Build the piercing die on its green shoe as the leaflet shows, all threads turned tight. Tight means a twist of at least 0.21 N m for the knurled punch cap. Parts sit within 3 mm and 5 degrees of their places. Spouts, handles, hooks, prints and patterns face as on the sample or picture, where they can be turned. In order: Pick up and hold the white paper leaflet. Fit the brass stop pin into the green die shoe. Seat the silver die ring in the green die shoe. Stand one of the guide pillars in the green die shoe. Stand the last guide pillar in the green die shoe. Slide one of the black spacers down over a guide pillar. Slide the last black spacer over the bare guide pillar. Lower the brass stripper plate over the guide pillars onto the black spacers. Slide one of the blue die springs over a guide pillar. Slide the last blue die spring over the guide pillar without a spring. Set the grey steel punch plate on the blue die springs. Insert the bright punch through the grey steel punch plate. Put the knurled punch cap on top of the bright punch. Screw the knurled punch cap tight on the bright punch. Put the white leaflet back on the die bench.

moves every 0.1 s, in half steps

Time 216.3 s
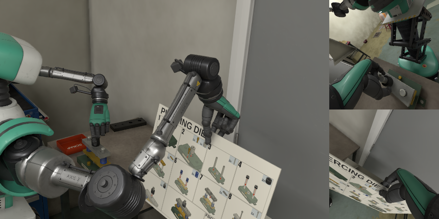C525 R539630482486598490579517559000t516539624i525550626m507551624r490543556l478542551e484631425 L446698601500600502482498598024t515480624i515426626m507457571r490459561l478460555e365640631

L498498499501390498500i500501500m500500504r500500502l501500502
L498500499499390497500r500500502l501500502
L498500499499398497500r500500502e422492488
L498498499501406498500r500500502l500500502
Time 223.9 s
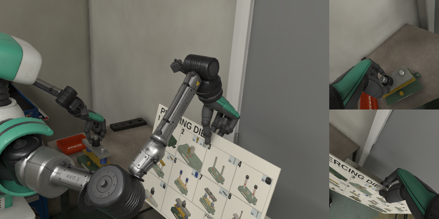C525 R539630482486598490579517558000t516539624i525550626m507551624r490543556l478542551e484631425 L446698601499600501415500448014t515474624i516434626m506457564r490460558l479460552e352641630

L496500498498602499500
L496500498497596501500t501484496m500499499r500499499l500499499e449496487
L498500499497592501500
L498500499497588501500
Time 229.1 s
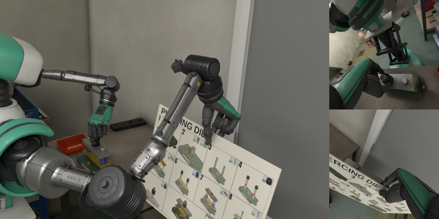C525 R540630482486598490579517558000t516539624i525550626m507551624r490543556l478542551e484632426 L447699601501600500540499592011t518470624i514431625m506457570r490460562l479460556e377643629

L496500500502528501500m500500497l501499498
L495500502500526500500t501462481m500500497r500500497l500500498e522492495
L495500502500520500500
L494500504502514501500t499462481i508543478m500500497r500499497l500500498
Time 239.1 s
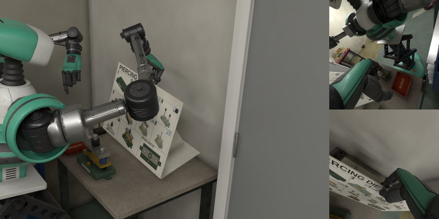C525 R494646616484598491584519551000t516539624i524550626m505552625r490543556l478542551e492623527 L412665650501600501501499600039t515490624i515416625m506457574r490459566l479461560e335637666

R481524575m499486492
R489536548501502498500
R495534520
R500524504m496484490
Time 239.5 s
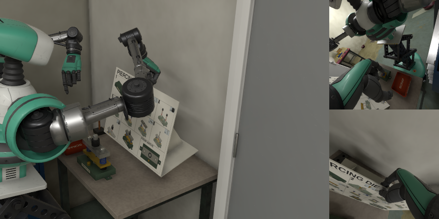C525 R492653626485598491585518550000t516539624i524550626m509552625r490543556l478542551e489625537 L412665650501600501501499600039t515490624i515416625m506457574r490459566l479461560e335637666

R501510498
hold
Rm499487492
R498496499
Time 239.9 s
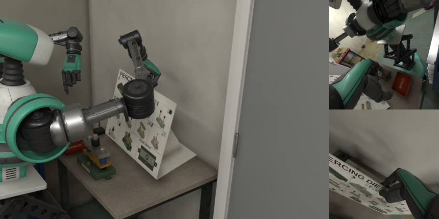C525 R492654625485598491585518550000t516539624i524550626m504552625r490543556l478542551e489626536 L412665650501600501501499600039t515490624i515416625m506457574r490459566l479461560e335637666

Rm500488494
hold
hold
hold
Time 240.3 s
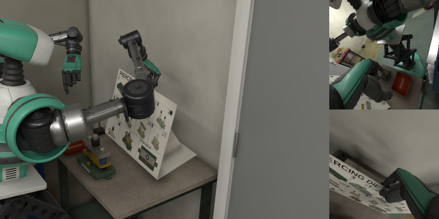C525 R492655625485598491585518550000t515539624i524550626m504552625r490543556l478542551e489626536 L412665650501600501501499600039t515490624i515416625m506457574r490459566l479461560e335637666

hold
R499494497
hold
hold
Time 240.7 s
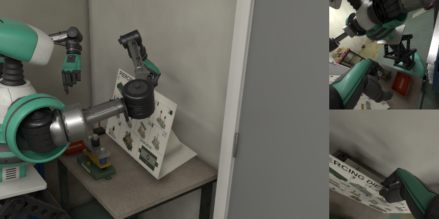C525 R492654625485598491585518550000t515539624i524550626m504552625r490543556l478542551e489626536 L412665650501600501501499600039t515490624i515416625m506457574r490459566l479461560e335637666

R498496499
hold
R498498499
R498514499500502500500t507535481i492477487
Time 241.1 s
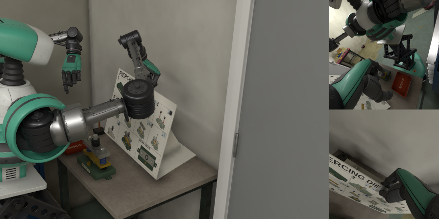C525 R492655625485598491585518550000t515539624i524550626m504552625r490543556l478542551e489626536 L412665650501600501501499600039t515490624i515416625m506457574r490459566l479461560e335637666

R500530500499502502500
R506534505498502504500
R515530511497502505500e498508504
R524524515497500505500
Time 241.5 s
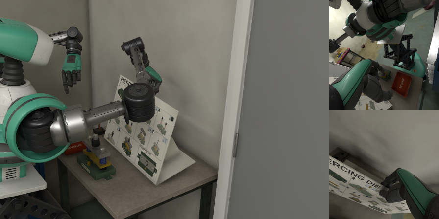C525 R494662627482598490585521548000t515539624i524550625m504552625r490543556l478542551e489629537 L412665650501600501501499600039t515490624i515416625m506457574r490459566l479461560e335636666

R531518519497500507500
R533516519497500507500
R530518516497500507500
R526518514497500507500i492476487m501488493
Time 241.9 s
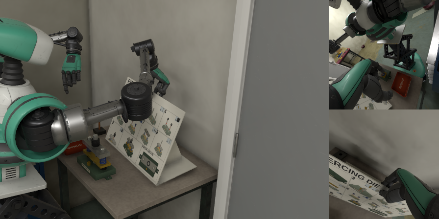C525 R501665631477596488584526548000t515539624i524550626m504552625r490543556l478542551e487631541 L412665650501600501501499600039t515490624i515416625m506457574r490459566l479461560e335636666

R525518513497500505500
R520518509497500505500
R515518507497500503500t506527487i494481490m503491495
R508514502497500501500t502510497i498493498m502497499
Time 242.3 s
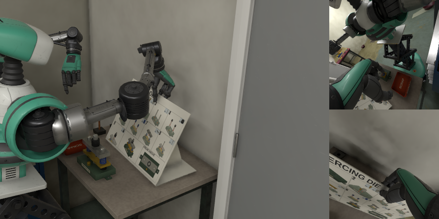C525 R505668633474595486583530547000t514539624i524550626m503552625r490543556l478542551e485632546 L412665650501600501501499600039t515490624i515416625m506457574r490459566l479461560e335636666

Rt500499500i500501500m500501500
Rt500498500i500501500
Rt500499500i501505501m499502500
Rt500499500i500504500m499502500
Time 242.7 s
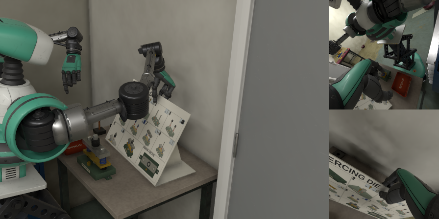C525 R505668633474595485583530547002t514536624i524552626m502554625r490543556l478542551e485632546 L412665650501600501501499600039t515490624i515416625m506457574r490459566l479461560e335636666

Rt501495500i500503498m500506500r500499502l500499501
R498502499t501489500i500515498m501512501r500498504l501497503
Rt501488500i501522496m503515501r500499503l500499504
Rt500492500i499522497m503510500r500499506l500499503
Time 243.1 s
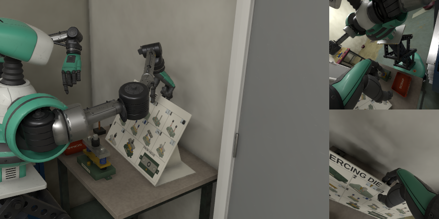C525 R505669633474595485583530547028t515526624i524569623m504567626r490541560l478540554e485632546 L412665650501600501501499600039t515490624i515416625m506457574r490459566l479461560e335636666

Rt500497500i499507501m503504500l501500505
Ri499497502r500499505
Ri500494502m501500500r500500502l501500504
Rr500500502
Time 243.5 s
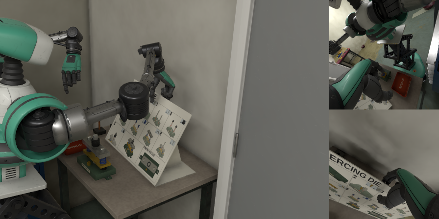C525 R505669633474595485583530547031t515524624i523570625m506569625r490540565l479539559e485632546 L412665650501600501501499600039t515490624i515416625m506457574r490459566l479461560e335636666

hold
Ri500499500
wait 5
R507480503
R514460508
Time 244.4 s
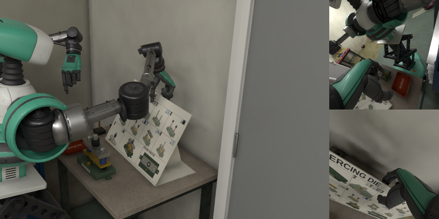C525 R506667633474595485583530547030t515524624i523569625m506569625r490540566l479539560e484631547 L412665650501600501501499600039t515490624i515416625m506457574r490459566l479461560e335636666

R517436512
R511424509501500498500
R479430488505500494500
R444448463508500488500e533478447
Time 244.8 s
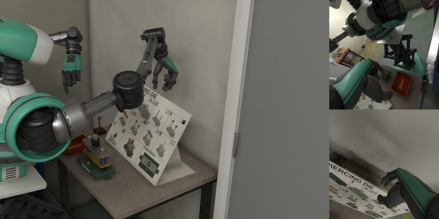C525 R506653634476596487584528547030t515524624i523569625m506569625r490540566l479539560e481625549 L412665650501600500501500600039t515490624i515416625m506457574r490459566l479461560e335636666

R428460451507500485500e534480434
R426468451507500485500
R435474459508500488500
R449484468503500493500
